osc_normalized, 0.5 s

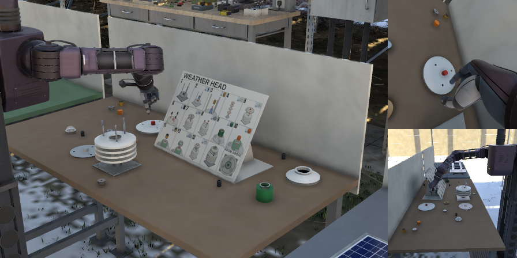R 569 -7 108, 3 -17 -98, 74 66 -10, 18, tips 12 18 104, 13 61 106, 5 37 63, -8 34 56, -18 33 50. Base. Camera -710 -1500 791, 67 65 -36, 70 -72 -1

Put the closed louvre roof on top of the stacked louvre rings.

[0.352, 0.256, -0.203, 0.192, -0.096, -0.459, 0.56, 0.000, 0.000, 0.000, 0.000, 0.000, 0.000, 0.000, 0.000, 0.000, 0.000, 0.000, 0.000, 0.000, 0.000, 0.000, 0.000, 0.000, 0.000]
